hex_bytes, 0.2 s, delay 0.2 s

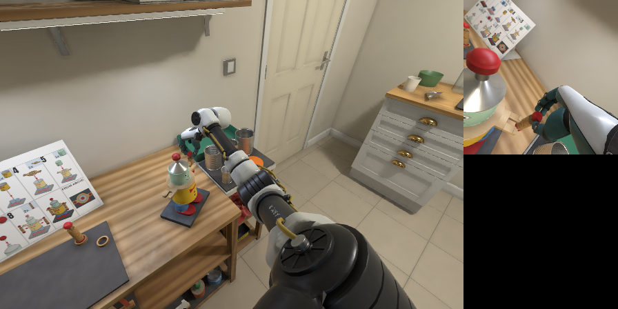R -166 540 658, -11 99 2, -91 -11 41, 18, tips 15 31 124, 24 65 125, 7 63 126, -10 42 56, -22 42 51. Base. Head -51 39. Camera 1510, 1 64 77, 100 -1 0

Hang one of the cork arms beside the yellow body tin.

8027E97FC7F98077EDF62800800800800800800800800800800800800800800800800800800800800
